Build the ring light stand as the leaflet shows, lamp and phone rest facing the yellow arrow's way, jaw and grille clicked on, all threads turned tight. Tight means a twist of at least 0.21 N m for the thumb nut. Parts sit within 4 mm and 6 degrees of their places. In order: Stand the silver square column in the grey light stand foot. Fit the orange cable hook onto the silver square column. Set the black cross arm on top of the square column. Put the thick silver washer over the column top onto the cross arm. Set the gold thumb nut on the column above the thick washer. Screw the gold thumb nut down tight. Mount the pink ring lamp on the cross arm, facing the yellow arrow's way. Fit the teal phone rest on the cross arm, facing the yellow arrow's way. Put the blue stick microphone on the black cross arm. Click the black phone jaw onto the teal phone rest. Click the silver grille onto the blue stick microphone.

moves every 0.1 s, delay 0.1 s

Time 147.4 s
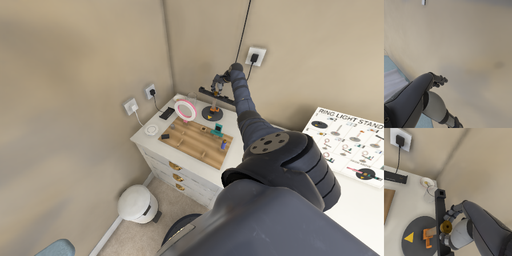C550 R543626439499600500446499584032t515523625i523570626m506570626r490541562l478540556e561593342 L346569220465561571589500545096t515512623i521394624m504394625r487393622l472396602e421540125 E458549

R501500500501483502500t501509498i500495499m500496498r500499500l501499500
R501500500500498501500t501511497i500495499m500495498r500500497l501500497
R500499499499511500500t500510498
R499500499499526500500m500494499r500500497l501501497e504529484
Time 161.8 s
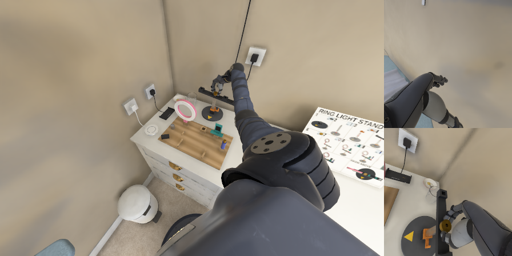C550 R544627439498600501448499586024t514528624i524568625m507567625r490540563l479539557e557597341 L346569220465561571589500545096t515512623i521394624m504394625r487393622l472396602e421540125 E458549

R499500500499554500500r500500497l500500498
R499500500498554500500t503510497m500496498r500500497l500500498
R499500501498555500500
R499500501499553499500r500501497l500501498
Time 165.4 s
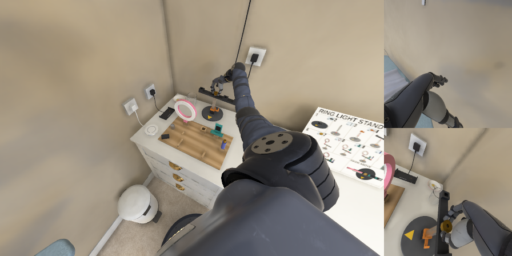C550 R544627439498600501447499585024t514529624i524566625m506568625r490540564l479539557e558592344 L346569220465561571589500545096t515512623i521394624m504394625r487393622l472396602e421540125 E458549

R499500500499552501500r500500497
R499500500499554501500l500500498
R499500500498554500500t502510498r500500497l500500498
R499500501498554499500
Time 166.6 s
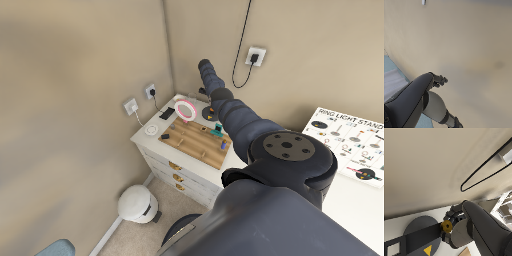C550 R543627439498600501598502522023t515528624i523566625m506567625r490542557l478542551e530576352 L346569220465561571589500545096t515512623i521394624m504394625r487393622l472396602e421540125 E458549

hold
R501500500500500500500
hold
hold
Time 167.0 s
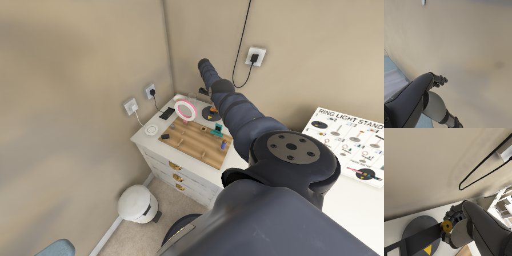C550 R543627439498600500598502519023t515528624i523566625m506567625r490542556l478542551e530569354 L346569220465561571589500545096t515512623i521394624m504394625r487393622l472396602e421540125 E458549

R500500500500495500500t501507498i500497499m500496498r500501500
R500500500500489500500t500502500i500499500m500499500r500501500
R500500499500481500500t500499500i500501500m500501500r500499500
R500500499501474500500t499498500i500502500m500503500r500499500e516547483
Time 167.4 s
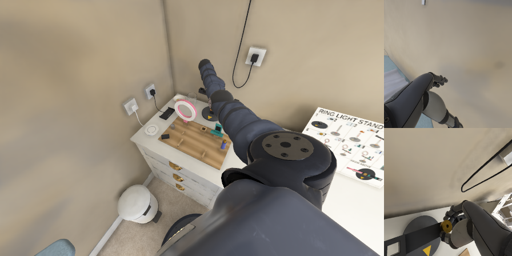C550 R543627439498600500596502527024t516528624i524566625m506567625r490543556l478542551e530578352 L346569220465561571589500545096t515512623i521394624m504394625r487393622l472396602e421540125 E458549

R500500499501471500500t499498500i500503500m500503500
R501500500501466500500
R501500500501457500500m500499500
R501500499501449500500t500499500m500499500r500500502l500499501
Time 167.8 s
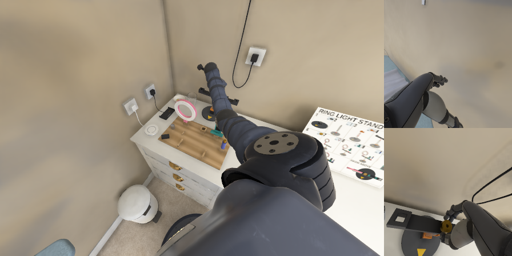C550 R543627439498600500569501572030t515525624i524569625m506571625r490542556l478542551e538595344 L346569220465561571589500545096t515512623i521394624m504394625r487393622l472396602e421540125 E458549

R501500500501446500500r500500503l500499503
R501499500502446501500t500499500r500499503
R501499500502446501500t500499500i500501500m500501500r500499506l501499505
R501500501501447501500l501499504
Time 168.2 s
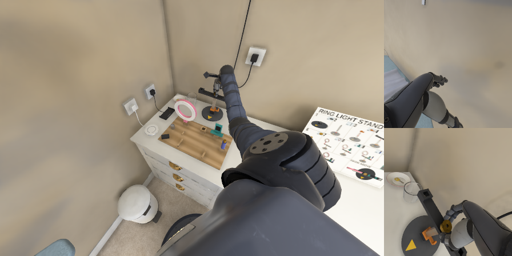C550 R543627439499600500494499600030t515524624i524570625m506570625r490541559l478541553e552602339 L346569220465561571589500545096t515512623i521394624m504394625r487393622l472396602e421540125 E458549

R500500501501450501500r500500504l500500503
R500499501501455501500t500504500i500496500m500496500r500500503l500499504e510462520
R501499500501468501500t500505500i500495500
R502499500500483501500i500495500m500496500l501499502
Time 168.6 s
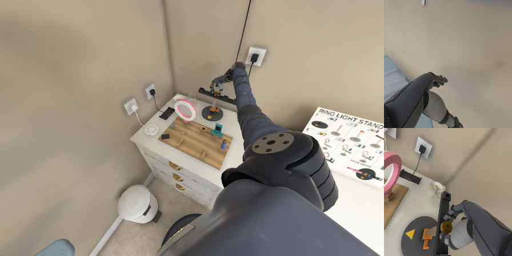C550 R544627439499600501430498571028t515525624i524568625m506569625r490540565l478539559e560590345 L346569220465561571589500545096t515512623i521394624m504394625r487393622l472396602e421540125 E458549

R500500500500497501500t500503499i500500499m500500499
R500500500500511501500t500507498i499499499m500498499r500500498l501501498
R499500500499527500500t501512497i499497499m500496498r500500497l501500497e500530484
R499500499498540500500t502510497i499496499l501500497e490537481
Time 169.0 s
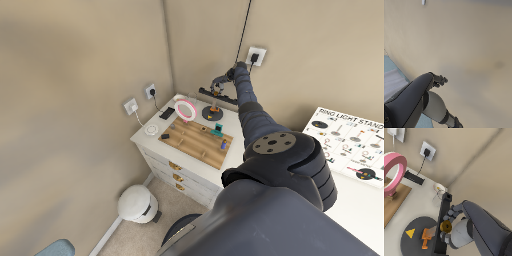C550 R544627439498600501433498574026t514527624i524568625m506568625r490540565l479539559e560587346 L346569220465561571589500545096t515512623i521394624m504394625r487393622l472396602e421540125 E458549

R500500499499549500500t502510498i499495499m500494498r500500497l501500497
R500500500499553500500r500500497
R499500500499554500500l500500498
R499500500499555500500r500500497l500500498
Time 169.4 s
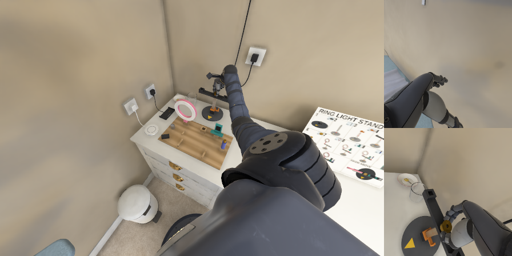C550 R544627439498600501501499600025t514528624i523567625m506568625r490540561l479539555e555601339 L346569220465561571589500545096t515512623i521394624m504394625r487393622l472396602e421540125 E458549

R499500501498555500500
R499500501498554500500r500501497l500501498
R499500500498547499500
R500499500499537499500
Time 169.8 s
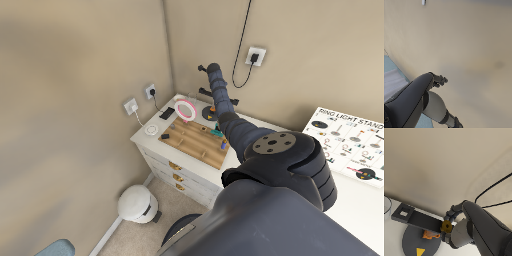C550 R543627439497600501567502574025t514528624i523567625m507568625r490540558l479540553e541598343 L346569220465561571589500545096t515512623i521394624m504394625r487393622l472396602e421540125 E458549

R500500500499532499500i500495499r500501499l500501499
R500500500498529499500
R500499500499522500500
R501499500500514500500t504510497r499501499l500501499
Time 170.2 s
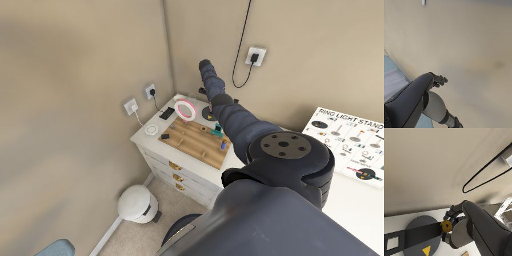C550 R543627439498600500595502531024t514528624i524567625m506567624r490542557l478541552e531581351 L346569220465561571589500545096t515512623i521394624m504394625r487393622l472396602e421540125 E458549

R501499499500507500500t504506499i499497500m500498500
R500499499t504507498i499496499
Rt503508498i499495499r500501500
Rt503509498i499494498m499497499
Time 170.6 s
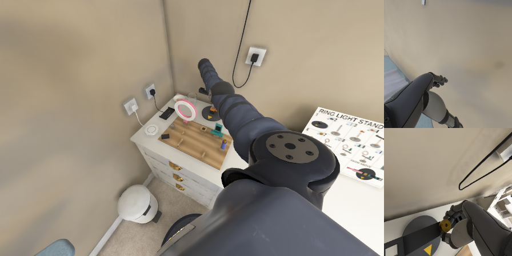C550 R543627439498600501598502518024t514528624i524567625m507566625r490542556l478542551e530571354 L346569220465561571589500545096t515512623i521394624m504394625r487393622l472396602e421540125 E458549

Rt502507498i499495499m500498499
R500499501500495500500t501502500i500499500m500499500
R500499500500489500500t500499500i500501500m501501500r500499500
R500500499500481500500t500498500i500502500m500503500
R500500499500474500500t500498500i500503500m500503500
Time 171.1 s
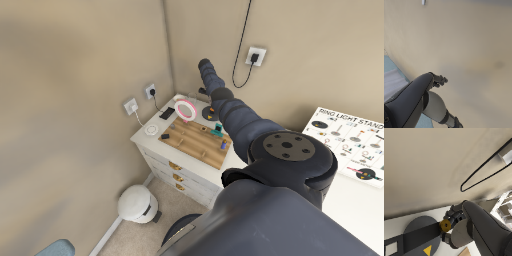C550 R543627439498600501597502524025t515527624i524568626m506566625r490543556l478542551e531578351 L346569220465561571589500545096t515512623i521394624m504394625r487393622l472396602e421540125 E458549

R501500499501471500500t500498500i500502500
R501500500501466500500
R501500500501457500500
R501500500501450500500t500499500r500499502l500499501
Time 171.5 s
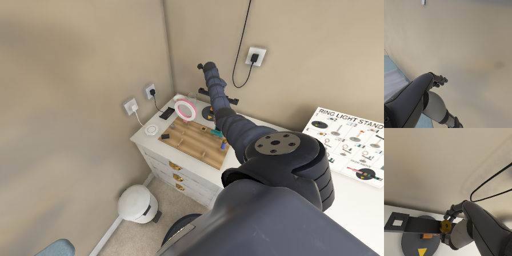C550 R543627439498600500575501566030t514525624i524571625m506569625r490542556l478542551e538595344 L346569220465561571589500545096t515512623i521394624m504394625r487393622l472396602e421540125 E458549

R501500500502447500500m500501500r500498502
R501500500502446500500r500499506l501498505
R501500500501446500500
R501500500501447501500i499499500r500499503
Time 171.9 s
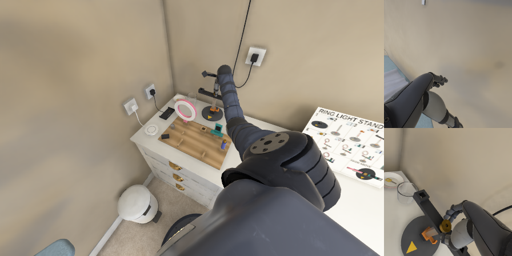C550 R543627439499600501505499600031t514524624i524571625m506570625r490540559l478540553e551602339 L346569220465561571589500545096t515512623i521394624m504394625r487393622l472396602e421540125 E458549

R500499501501448501500t501499500m500500501r500500502l500500502
R500499501501453501500t501504500i500495500m500496501r500500504l500499504
R500499500501468501500i500495500
R500500499500484501500m500496500
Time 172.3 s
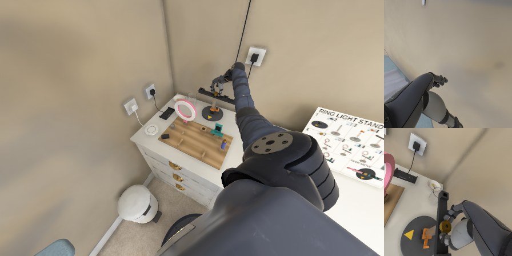C550 R544627439499600501433498575030t515524624i524569625m506569626r490540564l478539557e558590345 L346569220465561571589500545096t515512623i521394624m504394625r487393622l472396602e421540125 E458549

R500500499499499501500i500499500m500499499
R501500500499512501500t500506498i499498499m500497498r500500498l501501498
R500500500499528500500t500511497i499495498m500495497r500500497
R500500500499542500500m500495498r500500497l501501497e498537479
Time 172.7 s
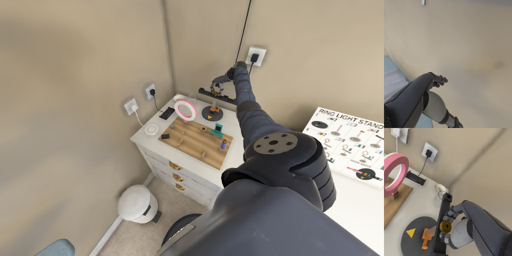C550 R544627439498600501427498568026t516526624i524567626m506567626r490540566l478539560e558588346 L346569220465561571589500545096t515512623i521394624m504394625r487393622l472396602e422540125 E458549

R500500499499549500500m499493498r500500497l501500497
R499500499499552500500t503509498r500500497
R499500500499554500500r500500497l500500498
R501500500499555500500m500491497r500500497l500500498
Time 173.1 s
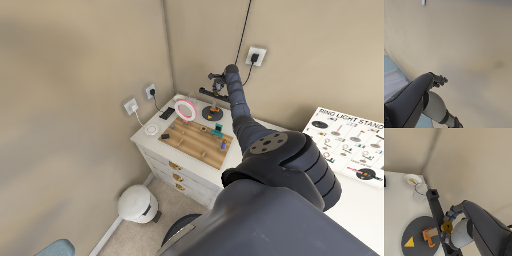C550 R544627439498600500482499598023t513528623i524565625m506568625r490540562l479540556e555601339 L346569220465561571589500545096t515512623i521394624m504394625r487393622l472396602e421540125 E458549

R501500500498555500500
R501500500498554500500t504509498i499498500r500501497l500501498
R501500499499546499500
R500499499499536499500
